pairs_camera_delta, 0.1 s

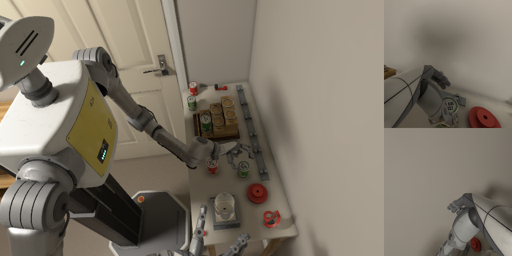R 80 241 598, 53 -72 45, 82 57 -5, 104, tips 9 -10 133, 25 112 135, 7 113 135, -11 113 131. L 237 158 1083, 60 73 32, -71 68 -20, 70, tips 12 -8 134, 26 -93 135, 7 -94 136, -11 -43 72. Base. Camera 1894, -11 -59 -80

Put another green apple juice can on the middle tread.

R: position x=+0 y=+0 z=+0 | L: position x=+0 y=+2 z=+2 rotation rx=+0.0 ry=+0.0 rz=+0.1 grip=+1 thumb thumb_x=-1 thumb_y=+0 thumb_z=+0 index index_x=+0 index_y=+0 index_z=+0 middle middle_x=+0 middle_y=+0 middle_z=+0 ring ring_x=+0 ring_y=+0 ring_z=+0 | base forward=+0 left=+0 turn_left=+0.0
